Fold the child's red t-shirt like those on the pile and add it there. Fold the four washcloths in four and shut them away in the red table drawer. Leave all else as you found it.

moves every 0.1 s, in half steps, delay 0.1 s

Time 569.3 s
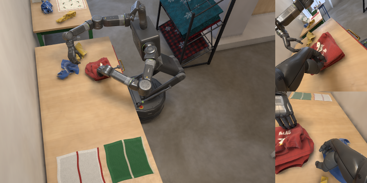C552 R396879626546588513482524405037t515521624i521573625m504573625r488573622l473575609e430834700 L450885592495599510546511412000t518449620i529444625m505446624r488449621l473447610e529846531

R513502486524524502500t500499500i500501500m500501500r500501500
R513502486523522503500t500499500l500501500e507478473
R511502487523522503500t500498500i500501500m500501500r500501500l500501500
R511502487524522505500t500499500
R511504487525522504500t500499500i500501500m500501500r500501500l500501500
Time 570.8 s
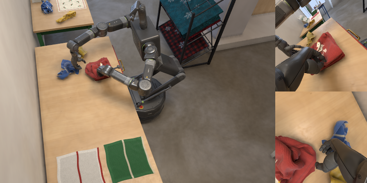C552 R403884616555576535437565458043t515518624i521576625m504576625r487577622l472579609e443831669 L450885592495599510546511412000t518449620i529444625m505446624r488449621l473447610e529846531

R511522498
R511526498
R509524499
R509518499
hold
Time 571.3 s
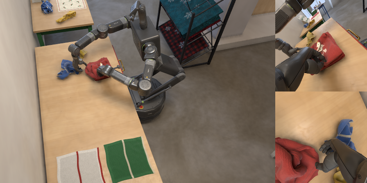C552 R405890615555576535436565459043t515518624i521576625m504576625r487577622l472579609e443834670 L450885592495599510546511412000t518449620i529444625m505446624r488449621l473447610e529846531

R504500502
hold
hold
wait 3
R503498505
hold
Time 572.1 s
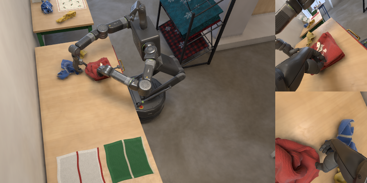C552 R405890615555576535436565459043t515518624i521576625m504576625r487577622l472579609e443834670 L450885592495599510546511412000t518449620i529444625m505446624r488449621l473447610e529846531

hold
R503496505
hold
hold
R504502502
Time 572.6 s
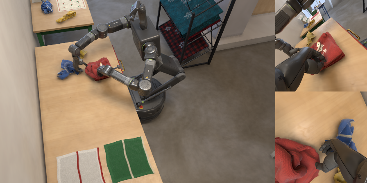C552 R405890615555576535436565459043t515518624i521576625m504576625r487577622l472579609e442834671 L450885592495599510546511412000t518449620i529444625m505446624r488449621l473447610e529846531

R504504502
R504508502
R502506503
hold
hold
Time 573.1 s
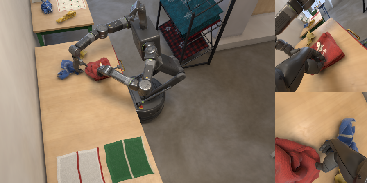C552 R405892615555576535436565459043t515518624i521576625m504576625r487577622l472579609e442835670 L450885592495599510546511412000t518449620i529444625m505446624r488449621l473447610e529846531

hold
R514500508502500499500t500499500i500501500m500501500r500501500l500501500
R523500512t500498500
R527498514501500497500r500501500l500501500
R521496513501500497500i500501500m500501500r500501500l500501500
R517496509502502496500l500501500
